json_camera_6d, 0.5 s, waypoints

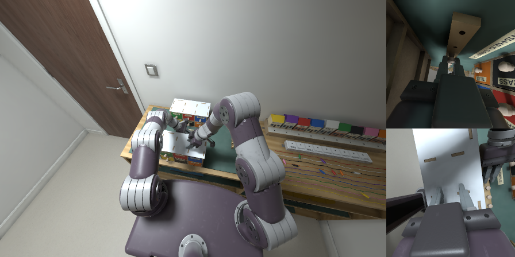R -26 94 791, -49 43 76, 20 -79 58, 40. L -17 52 986, 69 53 49, 20 -79 58, 16. Base. Camera 869, 0 -59 -81
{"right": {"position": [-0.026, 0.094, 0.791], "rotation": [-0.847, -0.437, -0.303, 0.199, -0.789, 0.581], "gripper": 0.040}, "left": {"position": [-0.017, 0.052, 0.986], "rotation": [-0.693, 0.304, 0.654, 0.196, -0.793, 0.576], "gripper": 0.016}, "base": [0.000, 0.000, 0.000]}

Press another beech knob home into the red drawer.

{"right": {"position": [-0.026, 0.101, 0.799], "rotation": [-0.853, -0.428, -0.297, 0.198, -0.794, 0.575], "gripper": 0.040}, "left": {"position": [-0.018, 0.043, 0.974], "rotation": [-0.694, 0.309, 0.650, 0.195, -0.788, 0.584], "gripper": 0.000}, "base": [0.000, 0.000, 0.000]}
